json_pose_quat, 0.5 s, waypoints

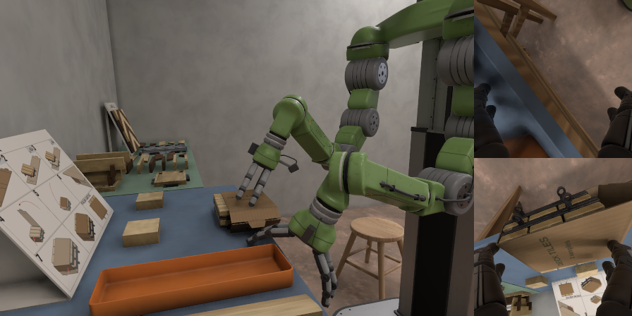R 570 -2 866, 47 -8 -88, 33 94 9, 126, tips 18 -88 138, 18 88 138, -18 88 138, -18 -88 138. L 541 218 759, 40 -25 -88, -63 62 -46, 126, tips 18 96 131, 18 -97 132, -18 -97 132, -18 95 133. Base. Camera 749 767 1125, -19 -96 -19, -98 20 -4
{"right": {"position": [0.570, -0.002, 0.866], "rotation": [0.247, 0.172, 0.954, 0.005], "gripper": 0.126, "thumb": [0.018, -0.088, 0.138], "index": [0.018, 0.088, 0.138], "middle": [-0.018, 0.088, 0.138], "ring": [-0.018, -0.088, 0.138]}, "left": {"position": [0.541, 0.218, 0.759], "rotation": [0.141, -0.386, 0.889, -0.200], "gripper": 0.126, "thumb": [0.018, 0.096, 0.131], "index": [0.018, -0.097, 0.132], "middle": [-0.018, -0.097, 0.132], "ring": [-0.018, 0.095, 0.133]}, "base": [0.000, 0.000, 0.000]}

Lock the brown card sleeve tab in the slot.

{"right": {"position": [0.571, -0.002, 0.866], "index": [0.018, 0.087, 0.138]}, "left": {"position": [0.541, 0.220, 0.769], "index": [0.018, -0.096, 0.132], "middle": [-0.018, -0.096, 0.132], "ring": [-0.018, 0.096, 0.132]}}
